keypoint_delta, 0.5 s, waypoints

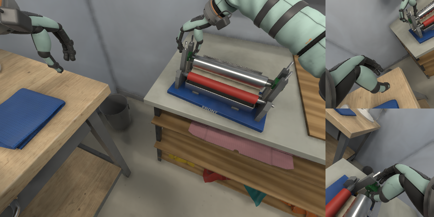R 83 268 460, -3 100 -3, -85 -1 53, 33, tips 13 15 104, 18 61 106, 4 61 105. L -218 194 287, 0 100 0, -11 0 -99, 31, tips 13 -17 104, 18 -61 105, 3 -61 105. Base. Head 0 34. Camera 401, 0 78 62, 100 0 0

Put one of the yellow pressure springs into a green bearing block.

R484438478497501504507501504t500502500i500501500m500501500 L567501569485500509514500492t500500500i500500500m500500500 B500500500
